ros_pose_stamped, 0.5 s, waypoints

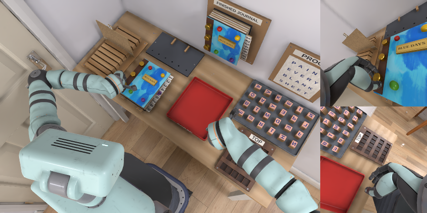R 392 -157 167, 28 65 -71, -28 -65 -70, 19, tips 12 24 104, 20 55 105, 5 56 105. L 421 284 64, 0 0 -100, -73 -69 0, 18, tips 11 -23 104, 21 -55 106, 5 -54 104. Base. Camera 163 -223 1029, 24 29 -92, 54 -83 -12
right_pose: {position: {x: 0.3920, y: -0.1572, z: 0.1674}, orientation: {x: -0.905, y: 0.187, z: -0.077, w: 0.373}}
right_gripper: {position: 0.0193}
right_thumb: {thumb_x: 0.0125, thumb_y: 0.0236, thumb_z: 0.1042}
right_index: {index_x: 0.0200, index_y: 0.0555, index_z: 0.1052}
right_middle: {middle_x: 0.0054, middle_y: 0.0556, middle_z: 0.1052}
left_pose: {position: {x: 0.4206, y: 0.2845, z: 0.0640}, orientation: {x: 0.918, y: -0.396, z: -0.001, w: 0.002}}
left_gripper: {position: 0.0183}
left_thumb: {thumb_x: 0.0109, thumb_y: -0.0233, thumb_z: 0.1044}
left_index: {index_x: 0.0208, index_y: -0.0548, index_z: 0.1058}
left_middle: {middle_x: 0.0046, middle_y: -0.0536, middle_z: 0.1044}
base: {forward: 0.0000, left: 0.0000, turn_left: 0.000}

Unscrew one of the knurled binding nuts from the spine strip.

right_pose: {position: {x: 0.3915, y: -0.1567, z: 0.1671}, orientation: {x: -0.905, y: 0.187, z: -0.078, w: 0.373}}
right_gripper: {position: 0.0198}
right_thumb: {thumb_x: 0.0127, thumb_y: 0.0226, thumb_z: 0.1042}
right_index: {index_x: 0.0202, index_y: 0.0560, index_z: 0.1055}
right_middle: {middle_x: 0.0054, middle_y: 0.0561, middle_z: 0.1054}
left_pose: {position: {x: 0.4213, y: 0.2843, z: 0.0641}, orientation: {x: 0.616, y: -0.787, z: -0.004, w: 0.002}}
left_gripper: {position: 0.0261}
left_thumb: {thumb_x: 0.0116, thumb_y: -0.0207, thumb_z: 0.1044}
left_index: {index_x: 0.0208, index_y: -0.0596, index_z: 0.1058}
left_middle: {middle_x: 0.0046, middle_y: -0.0575, middle_z: 0.1046}
base: {forward: -0.0004, left: 0.0002, turn_left: 0.000}
